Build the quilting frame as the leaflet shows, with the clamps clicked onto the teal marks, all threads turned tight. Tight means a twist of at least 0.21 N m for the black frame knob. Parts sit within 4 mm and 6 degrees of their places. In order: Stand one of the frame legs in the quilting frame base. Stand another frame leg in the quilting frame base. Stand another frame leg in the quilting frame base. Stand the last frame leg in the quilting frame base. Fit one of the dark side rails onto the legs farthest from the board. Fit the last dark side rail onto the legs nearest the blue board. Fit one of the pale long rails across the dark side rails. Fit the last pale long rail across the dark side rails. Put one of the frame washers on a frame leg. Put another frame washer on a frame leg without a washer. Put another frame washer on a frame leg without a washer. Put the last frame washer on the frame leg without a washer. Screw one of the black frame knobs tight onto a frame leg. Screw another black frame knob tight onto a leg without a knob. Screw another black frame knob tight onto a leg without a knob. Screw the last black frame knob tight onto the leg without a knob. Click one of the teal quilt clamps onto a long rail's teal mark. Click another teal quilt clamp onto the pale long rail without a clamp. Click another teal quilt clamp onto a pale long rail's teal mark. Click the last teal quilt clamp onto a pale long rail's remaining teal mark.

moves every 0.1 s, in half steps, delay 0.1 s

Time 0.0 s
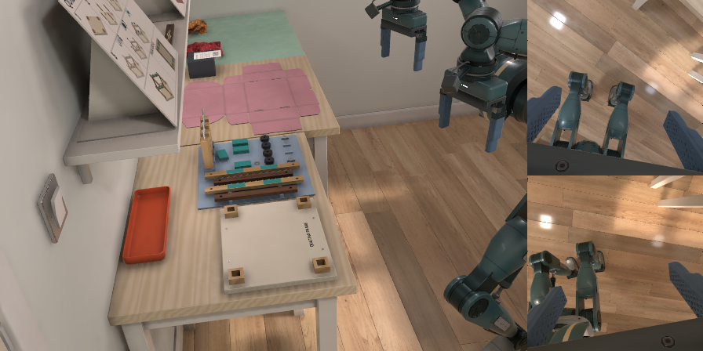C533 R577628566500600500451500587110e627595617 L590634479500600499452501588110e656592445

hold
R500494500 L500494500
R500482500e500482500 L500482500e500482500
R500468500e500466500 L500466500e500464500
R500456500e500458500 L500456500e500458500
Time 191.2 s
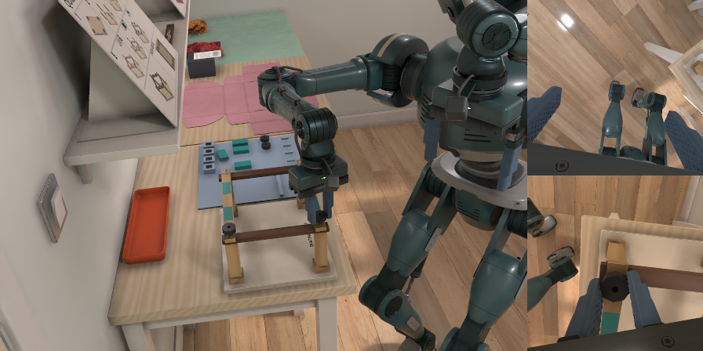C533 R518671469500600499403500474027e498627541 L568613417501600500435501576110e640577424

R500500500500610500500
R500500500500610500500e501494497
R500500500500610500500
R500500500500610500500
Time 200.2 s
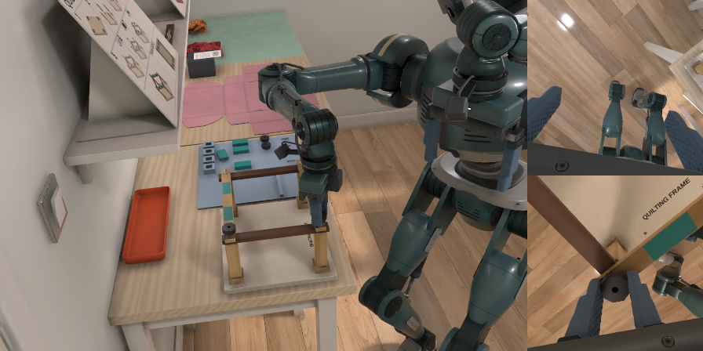C533 R518671469500600500546500589027e498625541 L568613417501600500435501576110e640578424

R500500500500566500500
R500500500500538500500
hold
hold
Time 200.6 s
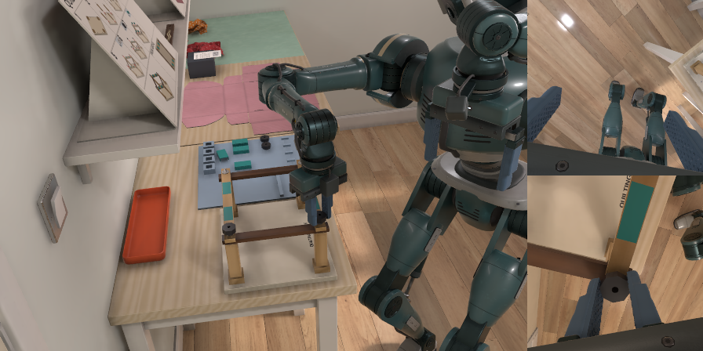C533 R518671469500600500584500555027e498625541 L568613417501600500435501576110e640578424

R500500500500500500510
R500500500500500500508
hold
hold
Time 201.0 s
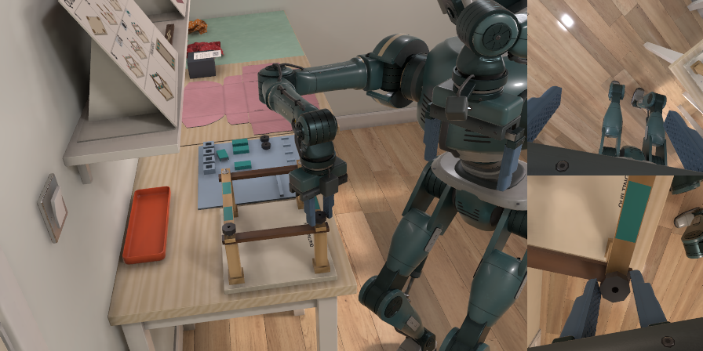C533 R518671469500600500584500555035e498625541 L568613417501600500435501576110e640578424

R500500500500494500500
R500500500500474500500
R500500500500448500500e500496500
R500500500500420500500
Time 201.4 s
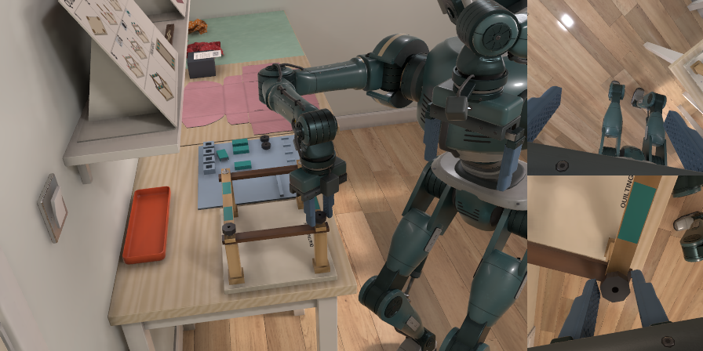C533 R518671469500600500575500566035e498625541 L568613417501600500435501576110e640577424

R500500500500400500500
R500500500499392498500
R500500500499392498500e500500500
R500500500500392500500
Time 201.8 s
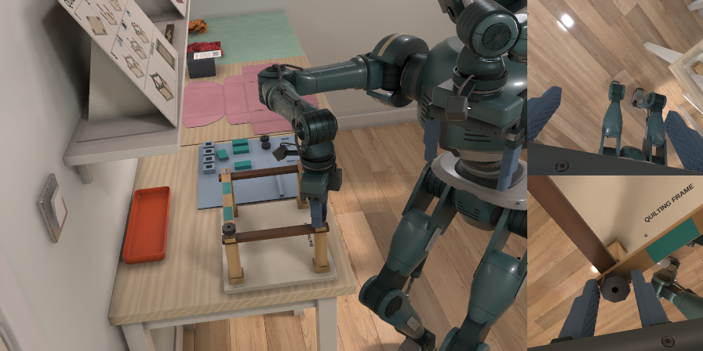C533 R518671469501600499509501600035e498626541 L568613417501600500435501576110e640577424

R500500500500390500500
R500500500500390500500
R500500500500390500500e500500500
R502500499500390500500
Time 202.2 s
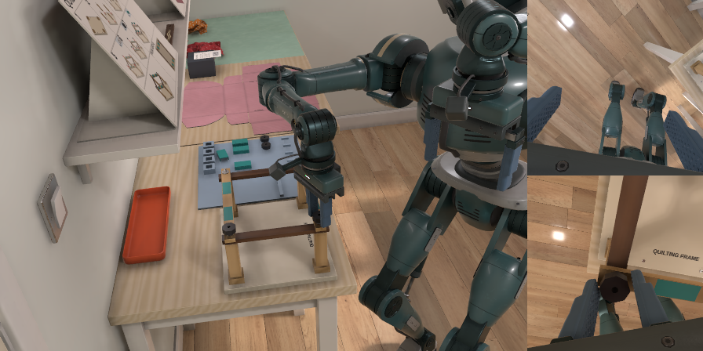C533 R518671469501600499440501580035e498627541 L568613417501600500435501576110e640578424

R500500500500390500500
R500500500500392500500
R500500500500392500500e500500500
R500500500500390500500
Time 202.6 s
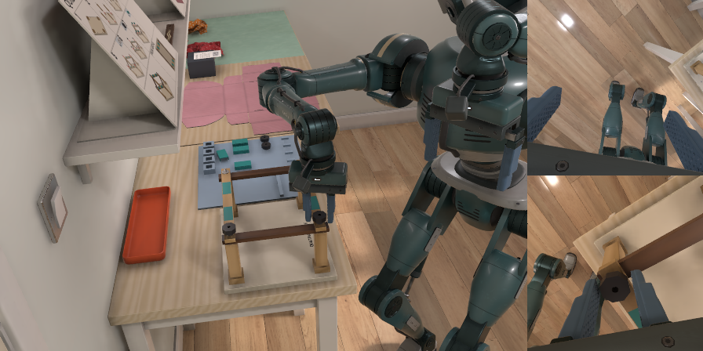C533 R518671468501600499400501499035e498627541 L568613417501600500435501576110e640577424

R500500500500390500500
R500500500500390500500e500502500
R500500500500390500500
R500500500500392500500
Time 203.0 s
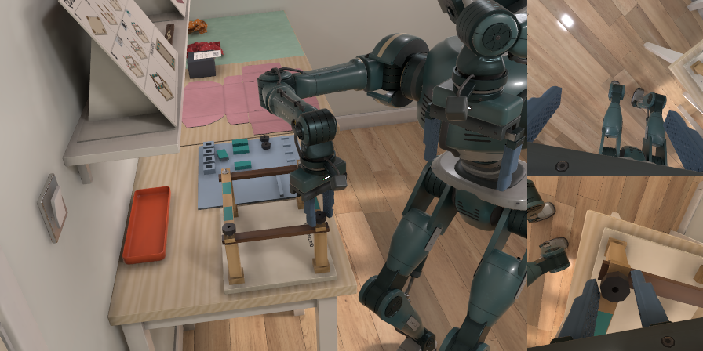C533 R518671468501600500434500425035e498628541 L568613417501600500435501576110e640577424

R500500500500392500500e500498500
R500500500500390500500
R500500500499390498500
R500502500499390498500
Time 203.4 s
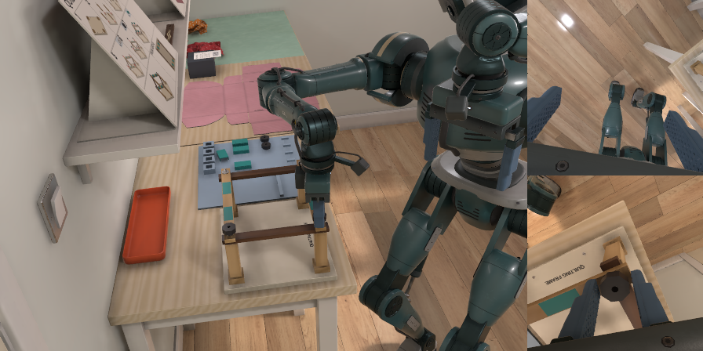C533 R518671468500600500501500400035e498628541 L568613417501600500435501576110e640577424

R500500500498392501500e500498500
R500500500498392501500
R500500500500394500500
R500500500500410500500
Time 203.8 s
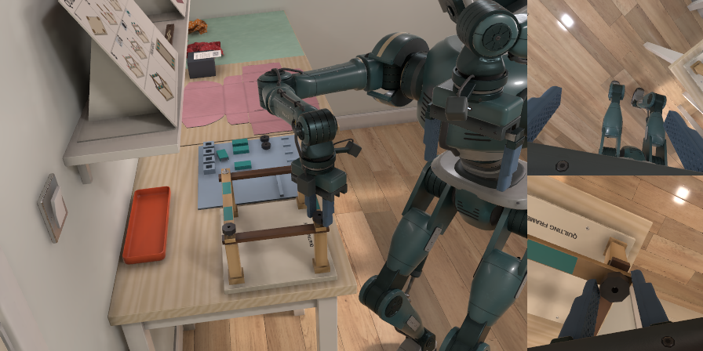C533 R518671468501600499575499434035e498628541 L568613417501600500435501576110e640577424

R500500500500434500500
R500500500500464500500
R500500500500488500500
hold
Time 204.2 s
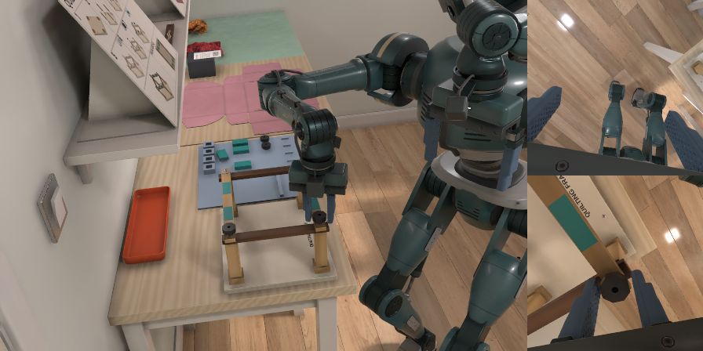C533 R518671468501600500598499479035e498629540 L568613417501600500435501576110e640577424

hold
R500500500500500500465
hold
hold
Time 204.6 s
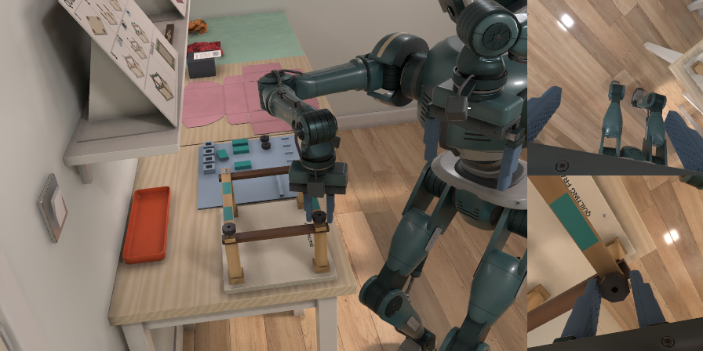C533 R518671468501600499598499480028e498629540 L568613417501600500435501576110e640577424

hold
R500500500500514500500
R500500500500540500500e499494503 Le500502500
R500500500500568500500
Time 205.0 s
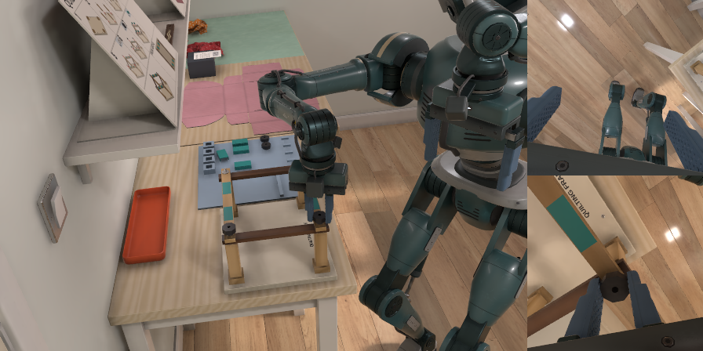C533 R518671468501600499596499472027e498629540 L568613417501600500435501576110e640577424

R500500500500592500500
R500500500500604500500
R500500500500608500500e501494497
R500500500500610500500
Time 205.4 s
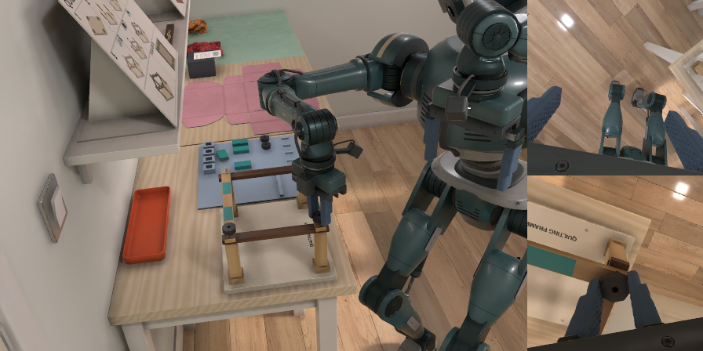C533 R518671468501600499545499411027e498628541 L568613417501600500435501576110e640577424

R500500500500610500500
R500500500500592500500
R500500500500564500500e501494497
R500500500500544500500
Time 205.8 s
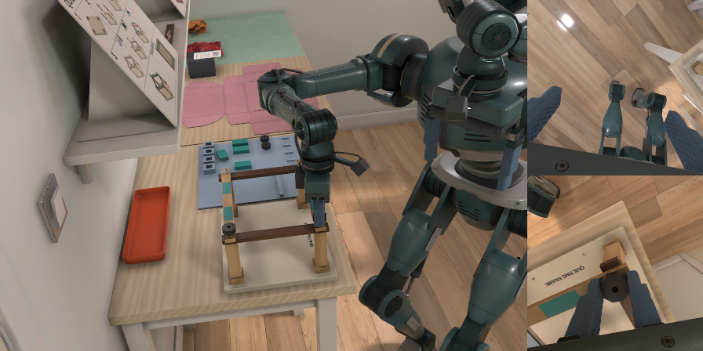C533 R518671468500600499479499402027e498628541 L568613417501600500435501576110e640577424

R500500500500536500500
R500500500500536500500
R500500500500536500500
R500500500500552500500
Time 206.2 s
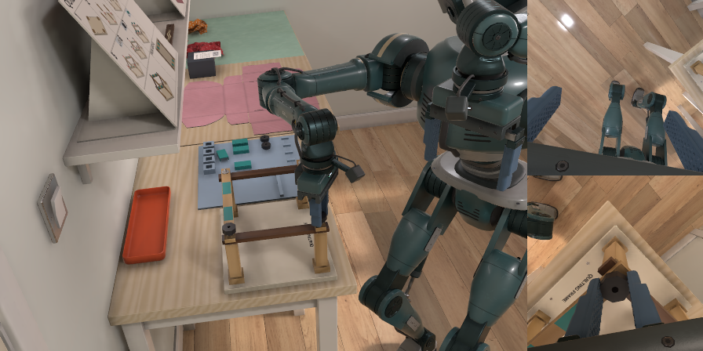C533 R518671469500600499453499412027e498628541 L568613417501600500435501576110e640577424

R500500500500582500500
R500500500500602500500e501494497
R500500500500608500500
R500500500500610500500
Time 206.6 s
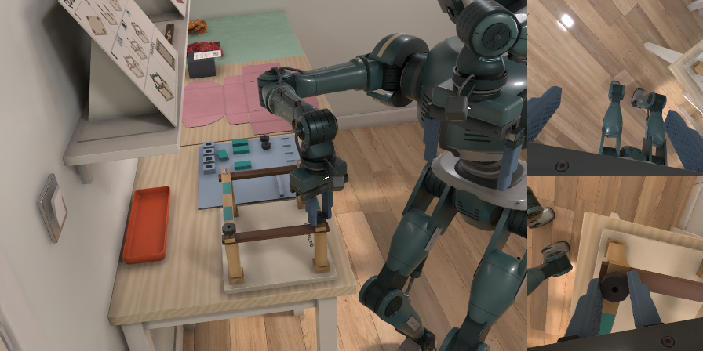C533 R518671468500600499407500464027e498627541 L568613417501600500435501576110e640577424

R500500500500610500500e501494497
R500500500500610500500
R500500500500610500500
R500500500500610500500e500498500
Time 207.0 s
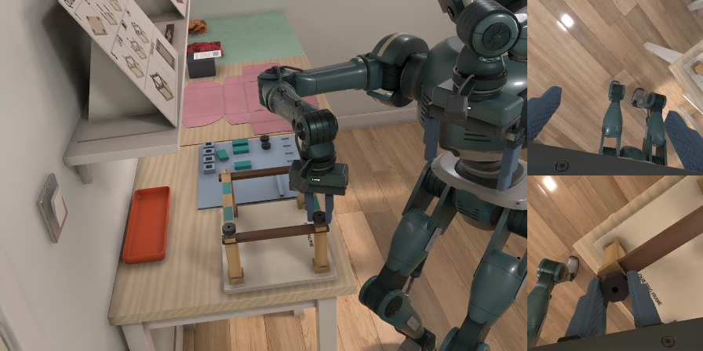C533 R518671468500600499411500546027e498627541 L568613417501600500435501576110e640577424

R500500500500608500500
R500500500500608500500e500492504
R500500500500610500500
R500500500500610500500
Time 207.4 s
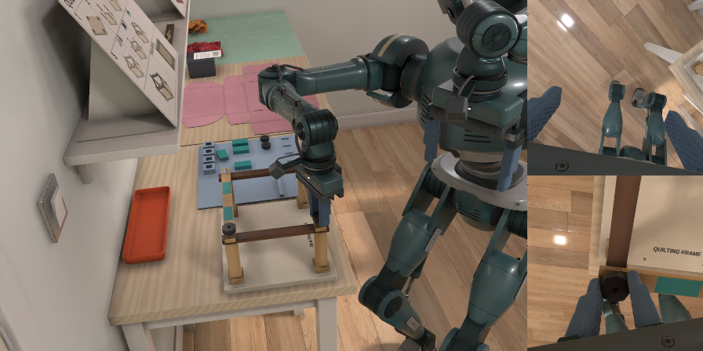C533 R518671469500600500474500597027e498626541 L568613417501600500435501576110e640578424

R500500500500610500500
R500500500500610500500
R500500500500610500500e499492503
R500500500500598500500
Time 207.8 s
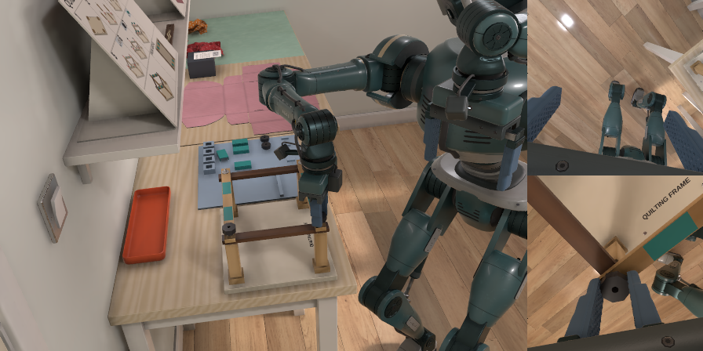C533 R518671469500600500546500589027e498626541 L568613417501600500435501576110e640578424

R500500500500578500500
R500500500500552500500
R500500500500524500500
hold
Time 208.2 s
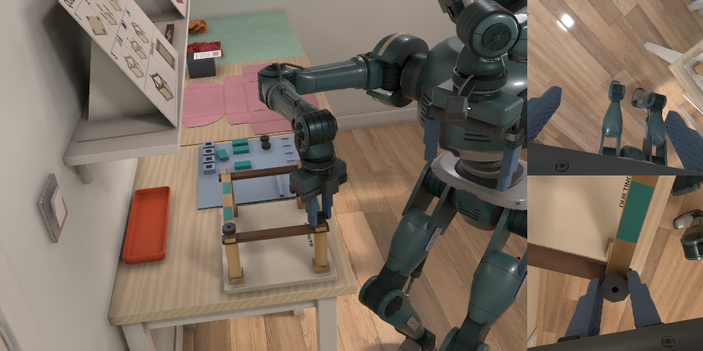C533 R518671469501600500584500555027e498625541 L568613417501600500435501576110e640577424

hold
R500500500500500500510
R500500500500500500508
hold
